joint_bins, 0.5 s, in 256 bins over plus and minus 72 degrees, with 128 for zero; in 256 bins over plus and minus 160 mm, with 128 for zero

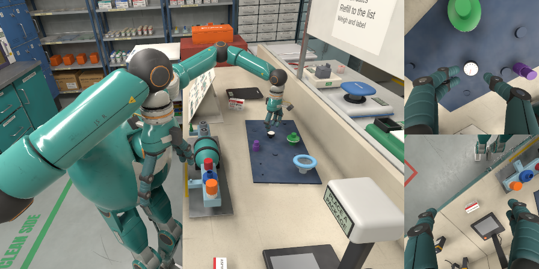R joints 104 70 -52 104 116 -115 -24, 384 -214 325, 0 0 -100, 0 100 0, 126, tips 0 -75 146, 12 74 147, -12 74 147. L joints 77 97 -79 94 -77 76 -89, 408 503 75, -1 0 -100, -21 -98 0, 43, tips 0 31 145, 12 -29 146, -12 -29 147. Torso joints 482. Base. Camera 671 -517 694, -45 71 -54, 86 51 -5

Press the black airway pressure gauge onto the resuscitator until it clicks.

128 128 128 128 128 128 128 255 128 128 128 128 128 128 128 128 128 122 125 126 127 126 120 129 63 128 122 128 128 132 128 128 133 128 128 128 128 128
